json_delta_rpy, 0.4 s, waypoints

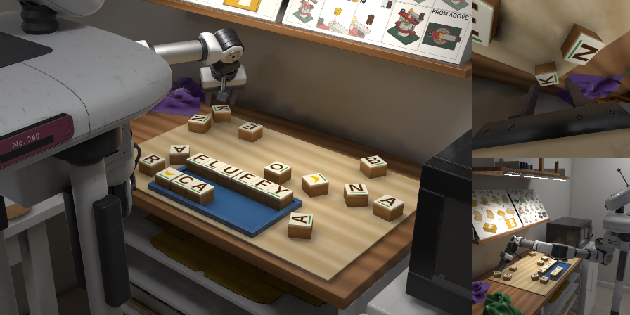R 887 284 921, 35 41 -84, -78 63 -1, 54. Base. Camera -408 -843 1624, 69 57 -45, 64 -77 0

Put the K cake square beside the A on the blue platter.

{"arm": {"position": {"x": 14.2, "y": 8.2, "z": 0.0}, "rotation": {"roll": 1.8, "pitch": -0.7, "yaw": -1.6}}, "base": {"forward": -0.2, "left": 0.0, "turn_left": 0.0}}
